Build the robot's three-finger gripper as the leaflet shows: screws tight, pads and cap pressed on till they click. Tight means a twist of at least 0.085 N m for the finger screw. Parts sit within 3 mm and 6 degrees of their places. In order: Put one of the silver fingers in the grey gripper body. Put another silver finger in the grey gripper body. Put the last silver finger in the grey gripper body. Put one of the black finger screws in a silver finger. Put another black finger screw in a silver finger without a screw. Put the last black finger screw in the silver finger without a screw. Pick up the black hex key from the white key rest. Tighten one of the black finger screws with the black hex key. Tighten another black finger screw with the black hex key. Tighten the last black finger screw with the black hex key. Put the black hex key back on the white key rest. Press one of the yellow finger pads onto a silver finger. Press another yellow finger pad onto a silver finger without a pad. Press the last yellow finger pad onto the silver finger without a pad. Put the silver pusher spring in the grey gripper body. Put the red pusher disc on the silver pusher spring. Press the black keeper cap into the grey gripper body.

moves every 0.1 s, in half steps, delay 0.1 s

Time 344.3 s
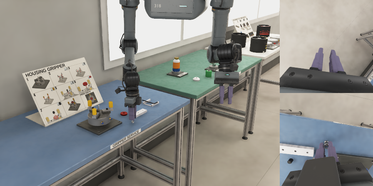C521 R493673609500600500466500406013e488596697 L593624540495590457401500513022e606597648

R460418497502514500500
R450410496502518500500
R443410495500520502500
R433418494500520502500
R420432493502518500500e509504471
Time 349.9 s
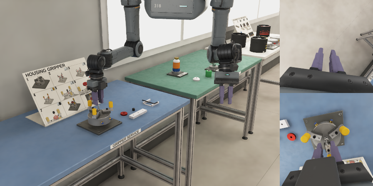C521 R450649606500600499436499423025e494597686 L593624540495590457401500513022e606597648

R501470498
R502488500
hold
R500500500
hold
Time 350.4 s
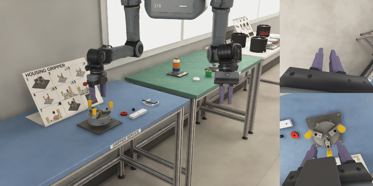C521 R450643606500600499436499423058e494597685 L593624540495590457401500513022e606597648

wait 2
B498501500
B490504500
B477508500
B463513501
B453517501
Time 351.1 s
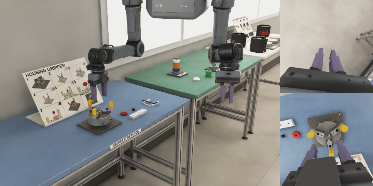C521 R451643607500600499436499423058e497597688 L594624542494590457401500513022e610597651

B448520501
B447520501
B450519501
B457516500
B469511500
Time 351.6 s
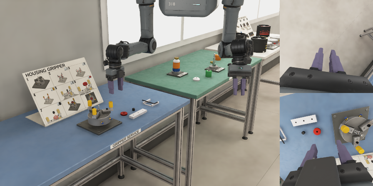C521 R471643629500600499436499423058e516597711 L614624564495590457401500513022e629597674

B483506500
hold
hold
hold
hold
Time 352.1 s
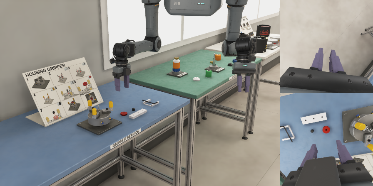C521 R478643638500600499436499423058e522597718 L621624573495590457401500513022e635597681

hold
hold
R502520500
R501546498
R503568497
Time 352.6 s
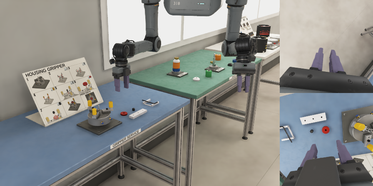C521 R478645638500600499436499423058e522597718 L621624573495590457401500513022e635597681

R505580495
R505592497500500500500
R505594497
R503584497500500500500
R501568498
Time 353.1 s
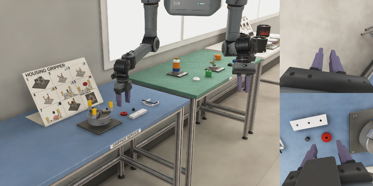C521 R480668637500600500436500423058e519597717 L621624573495590457401500513022e635597681

R501548498
R502532500
hold
R500504500
hold
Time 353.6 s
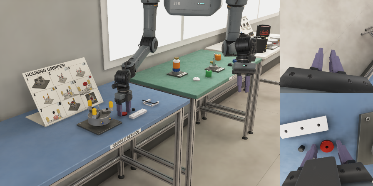C521 R480680637500600500436500423058e517597715 L621624573495590457401500513022e635597681

hold
R498500500
R498500500500500500460
R498500500500500500460
R500500500500500500460
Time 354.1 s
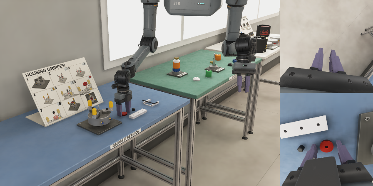C521 R480680637500600500436500423058e517597715 L621624573495590457401500513022e635597681

hold
R500500500502500500460
R500500502502500500490
R500496500500500500490
R498476499500500500490
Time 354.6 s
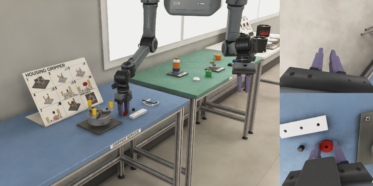C521 R480680637500600501436501423038e517597715 L621624573495590457401500513022e635597681

R492452494
R484430483
R475416475500500500500
R469408464
R463408458
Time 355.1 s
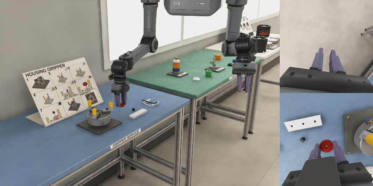C521 R475663633500600500436500423038e517597714 L621624573495590457401500513022e635597681

R453418450
R443432442
R434462432
R430488425
R433504430
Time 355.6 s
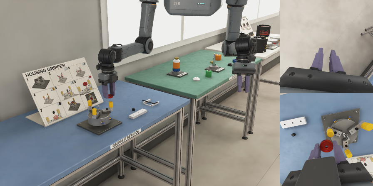C521 R460646617500600501436501423038e509595697 L621624573495590457401500513022e635597681

R443512442
R462518464
R483520481
R494516493
hold
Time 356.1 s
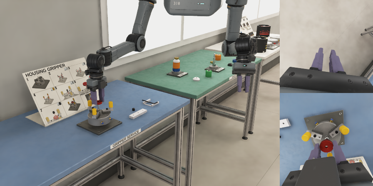C521 R449649606500600501436501423038e497588683 L621624573495590457401500513022e635597681

hold
hold
hold
hold
R500502502498500500500
R500506502
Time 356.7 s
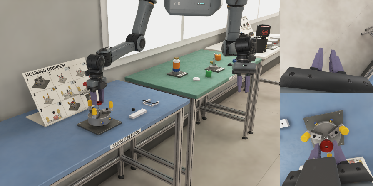C521 R449650606500600500436500423038e497588682 L621624573495590457401500513022e635597681

R502510500
R500512498
R500512500
R500510502
R500510500
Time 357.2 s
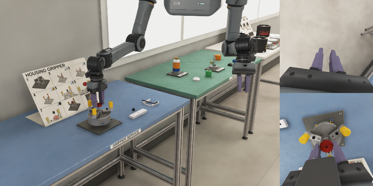C521 R449653606500600500436500423038e497588683 L621624573495590457401500513022e635597681

R500512500
R500512500
R500510500
R500510500
R500508500
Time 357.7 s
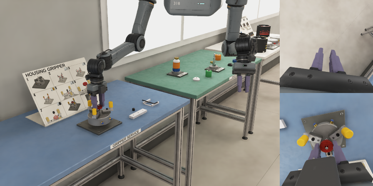C521 R449656606500600500436500423038e496588683 L621624573495590457401500513022e635597681

R500504500
hold
R500500500
hold
R500500500500500500514
R500500500500500500512
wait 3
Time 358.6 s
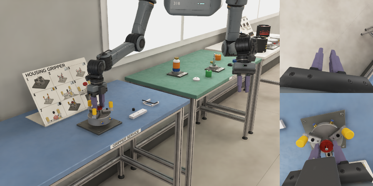C521 R449657606500600499436499423042e496588682 L621624573495590457401500513022e635597681

hold
R502492501
R505472505
R516456515
R533452533
